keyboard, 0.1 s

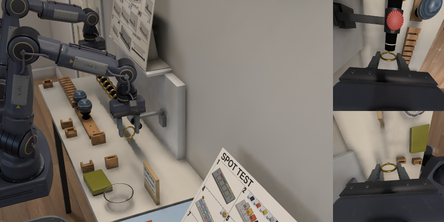R -140 801 1353, 0 100 0, -92 0 -39, 46. L -341 800 1941, 0 100 0, -92 0 -40, 46. Base. Camera 954, -1 47 88, 100 2 0

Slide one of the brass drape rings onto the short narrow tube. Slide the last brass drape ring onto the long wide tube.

R> d10 w5 x6 L> x6
